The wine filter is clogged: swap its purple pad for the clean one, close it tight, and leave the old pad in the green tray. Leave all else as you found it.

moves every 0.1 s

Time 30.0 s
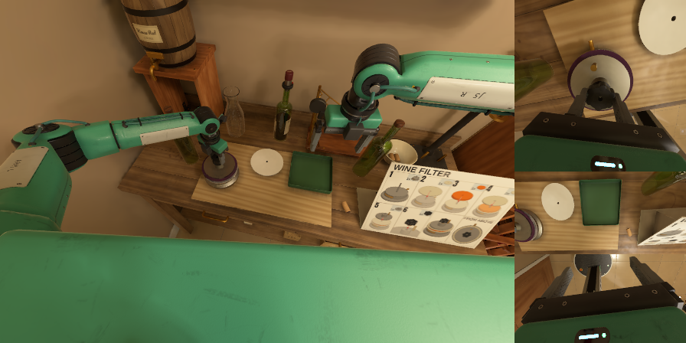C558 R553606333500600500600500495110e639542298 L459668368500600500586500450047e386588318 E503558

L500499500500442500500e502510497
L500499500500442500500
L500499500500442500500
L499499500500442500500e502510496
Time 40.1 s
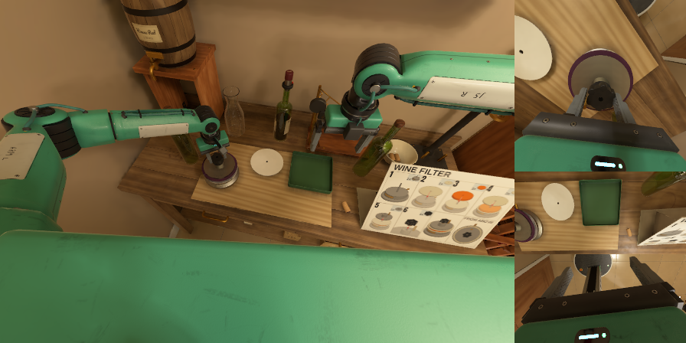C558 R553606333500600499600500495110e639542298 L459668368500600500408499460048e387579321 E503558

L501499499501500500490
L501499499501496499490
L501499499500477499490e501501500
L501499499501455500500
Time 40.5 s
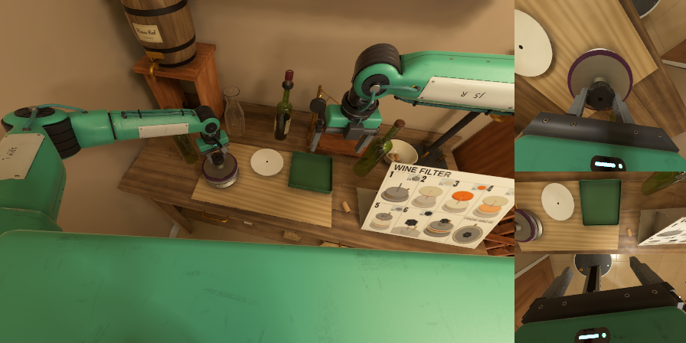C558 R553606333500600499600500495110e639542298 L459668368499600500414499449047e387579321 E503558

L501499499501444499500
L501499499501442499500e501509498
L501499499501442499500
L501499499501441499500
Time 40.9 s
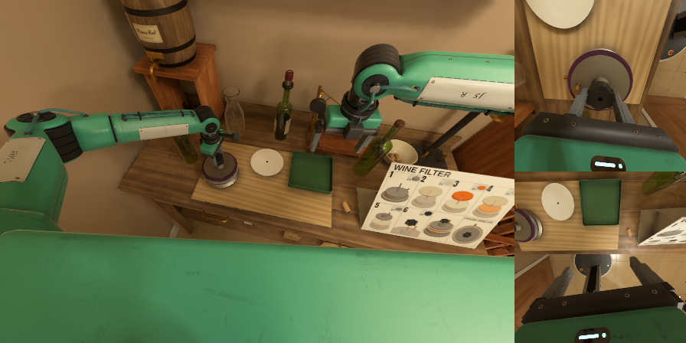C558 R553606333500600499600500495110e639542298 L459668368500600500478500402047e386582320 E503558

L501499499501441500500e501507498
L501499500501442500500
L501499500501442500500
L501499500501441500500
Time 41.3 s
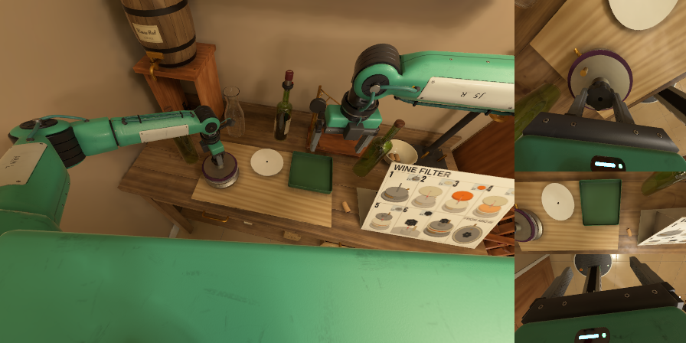C558 R553606333500600499600500495110e639542298 L459668368500600499558500418047e386586319 E503558

L501499500501441500500e501509497
L501499500501442500500
L500499500501442500500
L500499500501441500500e502510497
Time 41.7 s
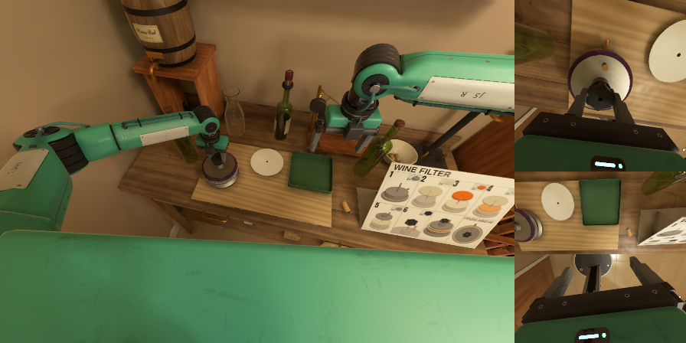C558 R553606333500600499600500495110e639542298 L459668368500600500599500488047e385590317 E503558

L500499500500441500500
L500500500500442500500
L500500500500442501500e504510497
L500500499500442501500
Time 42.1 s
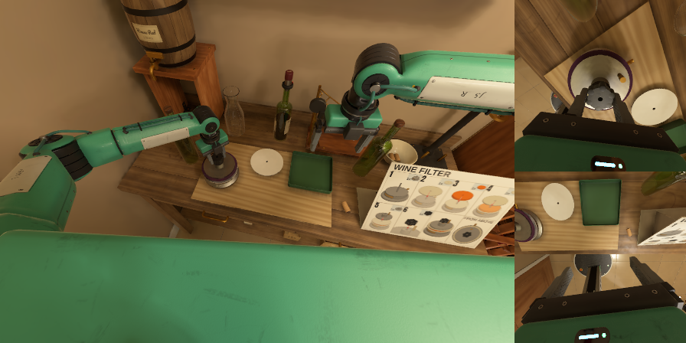C558 R553606333500600500600500495110e639542298 L459668369500600500575500566047e386594315 E503558

L499500499500442500500
L499500499500446500500e503511496
L499500499500465501500
L499500499500486500500
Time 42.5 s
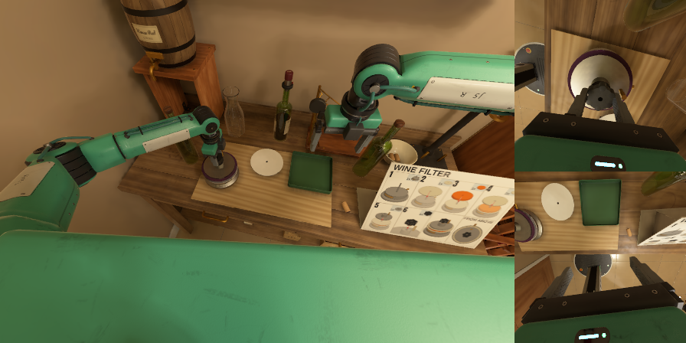C558 R553606333500600499600500495110e639542298 L459668369500600501514499599047e386597313 E503558

hold
hold
L499500499500500500519
hold
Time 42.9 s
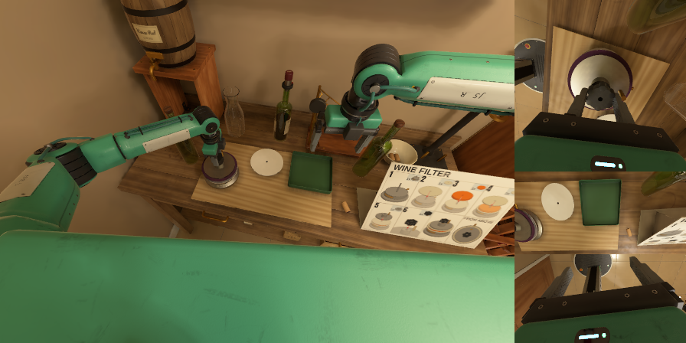C558 R553606333500600499600500495110e639542298 L459668369500600501512499599058e386598313 E503558

hold
hold
L500499499500504500500
L500498499500523500500
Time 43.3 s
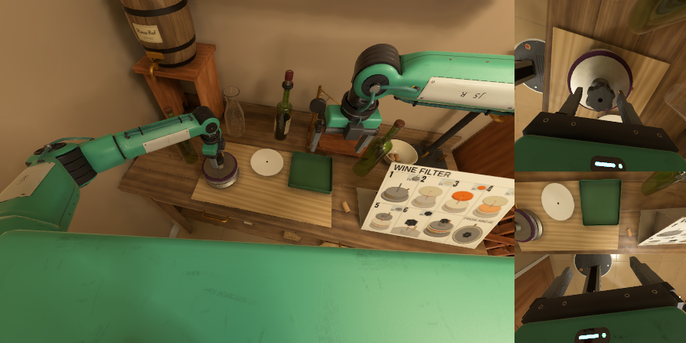C558 R553606333500600499600500495110e639542298 L459668369500600500513500599066e386598313 E503558

L500498499500544500500
L500499499500556500500e501488508
L500500498500558500500
L500498499500558500500
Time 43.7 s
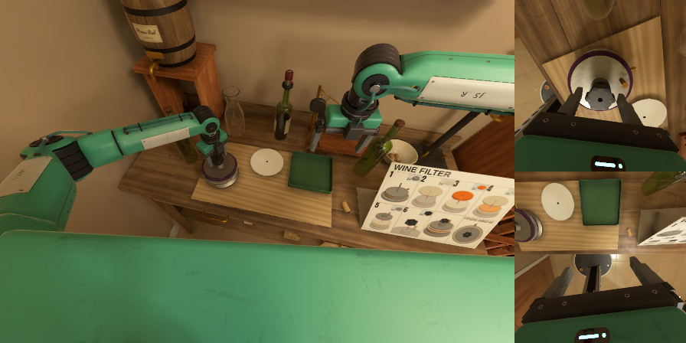C558 R553606333500600499600500495110e639542298 L459668369500600500575500566066e385593315 E503558

L500499499500558500500
L500499499500558500500e503489507
L500499499500558500500
L500498500501558500500
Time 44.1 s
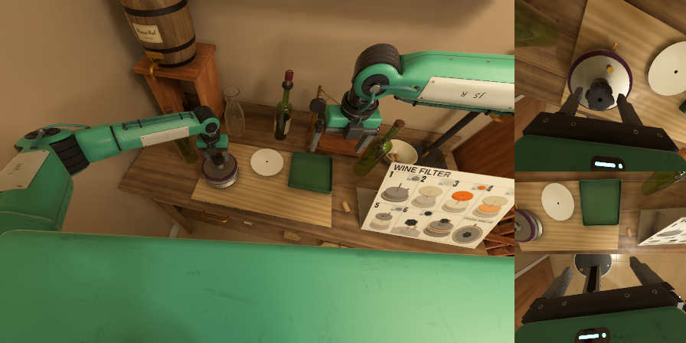C558 R553606333500600499600500495110e639542298 L459668369500600500599500488066e385589317 E503558

L500499499500558500500e503491506
L500499499500557500500
L500499499500557500500
L500499499501558500500e503491506
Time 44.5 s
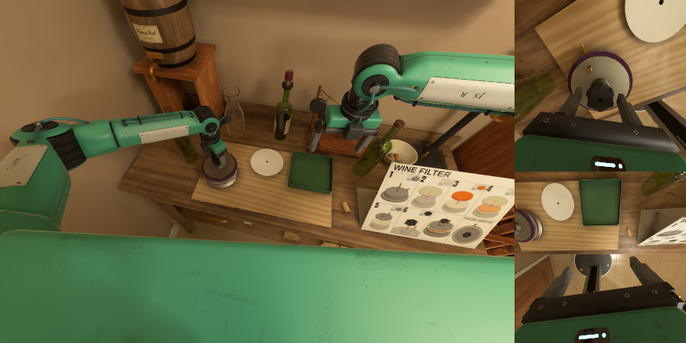C558 R553606333500600499600500495110e639542298 L459668369500600500558500419066e386586318 E503558

L500499499501558500500
L500498499500558501500
L500499498500558501500
L500499499500558500500e503491505
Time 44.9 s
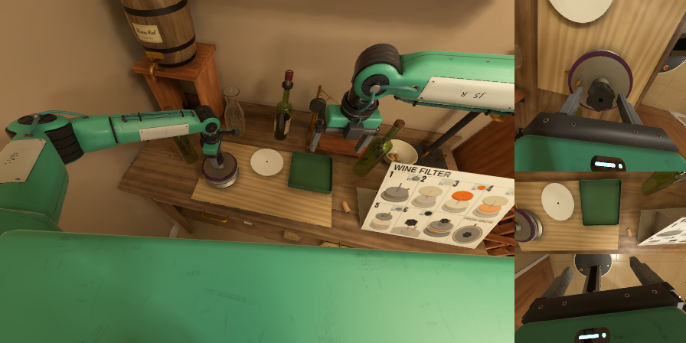C558 R553606333500600499600500495110e639542298 L459668368500600500478500402066e386582320 E503558

L499499499500558500500
L499499499500558500500
L500499499500554500500
L500499499500534500500e504495504
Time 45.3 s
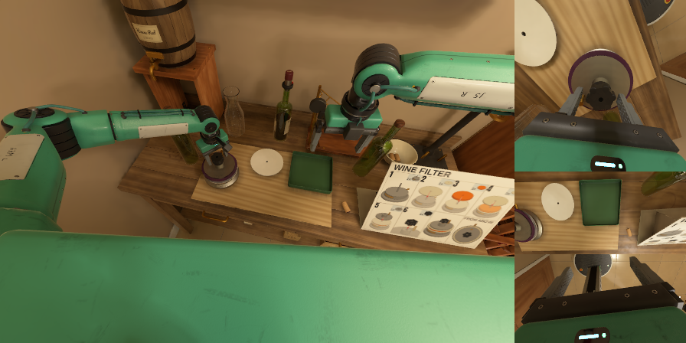C558 R553606333500600499600500495110e639542298 L459668369500600500414500449066e386579321 E503558

L500499499501513500500
hold
L500499499500500500460
L499499499500500500460
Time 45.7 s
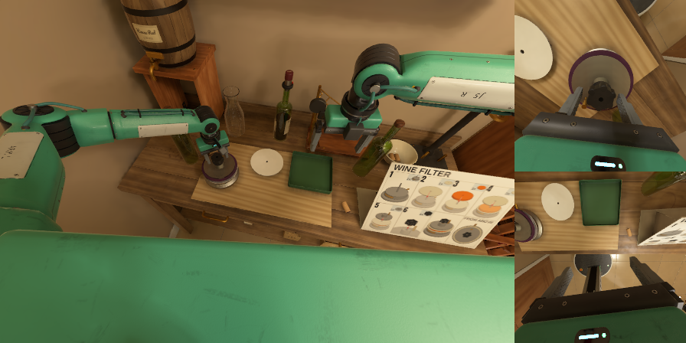C558 R553606333500600499600500495110e639542298 L459668369500600500408500460065e387578322 E503558

L500499499500500500460
L501499499500500500460
L501499499500496499490
L501499499500477500490
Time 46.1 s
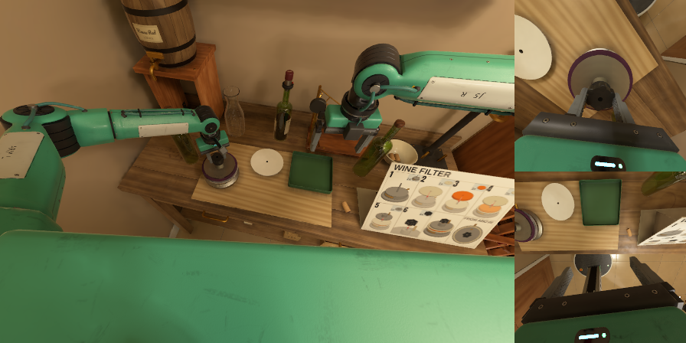C558 R553606333500600499600500495110e639542298 L459668368500600500409500458047e387578322 E503558

L501499499500455500490
L501499499500444499500e500506498
L501499499500442499500
L501499499500442500500
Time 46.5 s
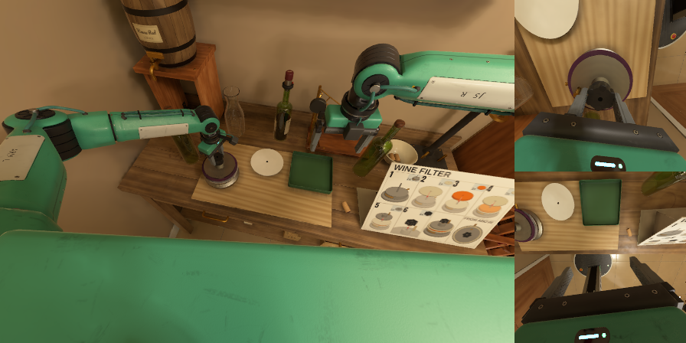C558 R553606333500600499600500495110e639542298 L459668368500600500459500409047e386581321 E503558

L501499499501442499500
L501499499501442499500
L501499500500442500500e502508498
L501499500501442500500
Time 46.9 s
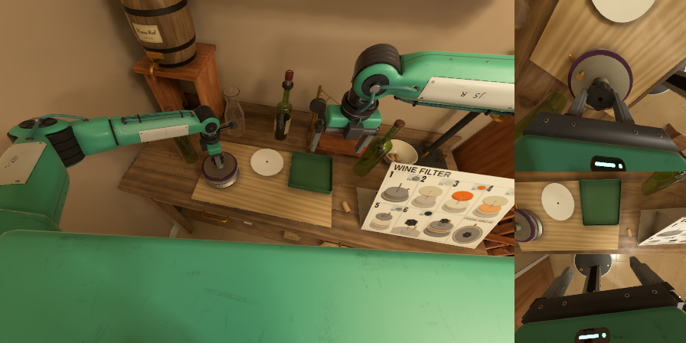C558 R553606333500600499600500495110e639542298 L459668368500600500540500408047e386585319 E503558

L501499500501442500500
L501499500501441500500e501509497
L501499500501442500500
L500499500501442500500
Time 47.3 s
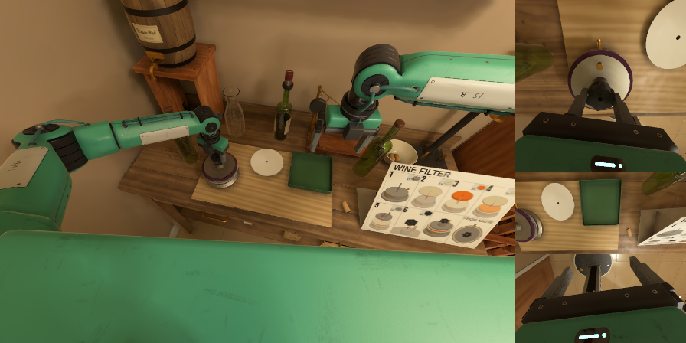C558 R553606333500600499600500495110e639542298 L459668368500600500595500468047e386588317 E503558

L500499500501442500500e502510497
L500499500501442500500
L500499500501442500500
L500499500500442500500e503510497
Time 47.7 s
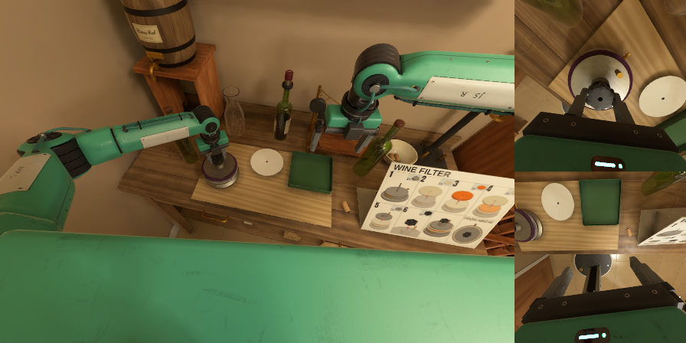C558 R553606333500600499600500495110e639542298 L459667369500600500587500549047e385593315 E503558

L499500499500442500500
L499500499500442500500
L499499499500446500500e503510496
L499498499500465500500
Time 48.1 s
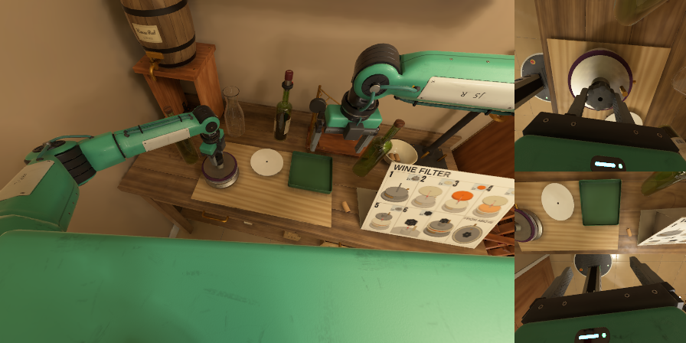C558 R553606333500600499600500495110e639542298 L459667369500600500524500597047e386597313 E503558

L499497499
L499497499
hold
hold
hold
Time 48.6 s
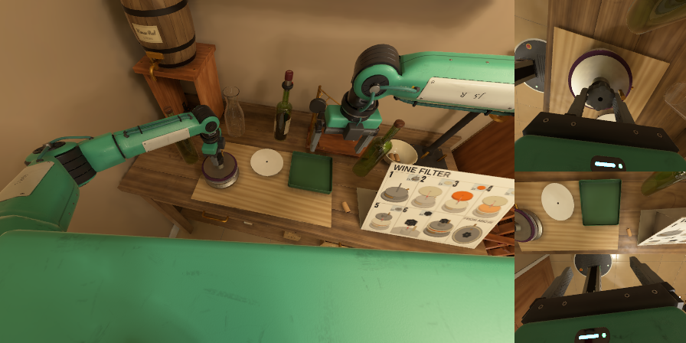C558 R553606333500600499600500495110e639542298 L459667369500600500512500599047e386597313 E503558

L500489497
L501481493
L504483480500504500500
L507491464500509500500
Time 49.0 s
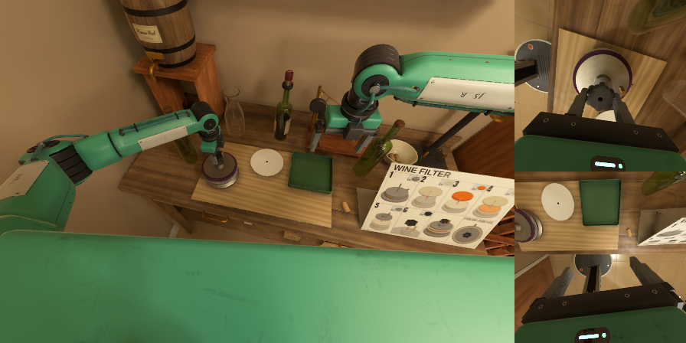C558 R553606333500600499600500495110e639542297 L460662365500600500514500599047e384596312 E503558

L509496454500511501500e489500492
L510499450500512500500e492501493
L511506451500514500500
L510516455499515500500
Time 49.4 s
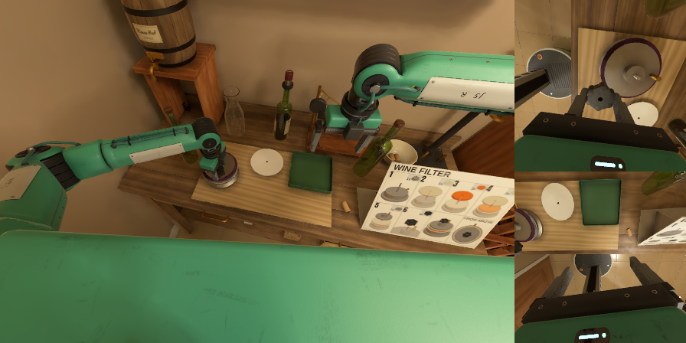C558 R553606333500600499600500495110e639542298 L464662346500600501532499595047e379596308 E503558

L507531468499515500500
L504542481500515500500
L501549490500514500500e508515496
L500548496500512500500e510514498
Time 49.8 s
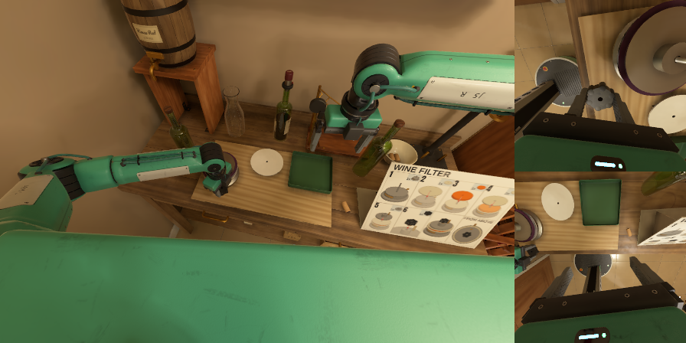C558 R553606333500600499600500495110e639542298 L466678337500600500551500586047e381603306 E503558

L499539499500510500500e509512498
L500529499501507500500e508510499
L500520499
L500513499
